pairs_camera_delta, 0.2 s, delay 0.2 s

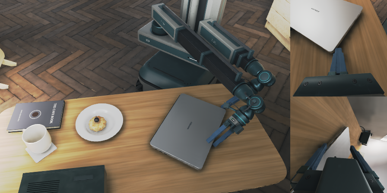R 293 198 997, -70 69 18, -53 -34 -78, 80. L 404 53 1180, -66 57 48, -13 -72 68, 0. Camera 1291, 0 -68 -73

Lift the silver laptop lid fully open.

R: position x=-2 y=-14 z=-9 rotation rx=-2.1 ry=-3.3 rz=+3.0 | L: position x=-1 y=+1 z=+0 rotation rx=-0.1 ry=-0.1 rz=-0.2 grip=+1
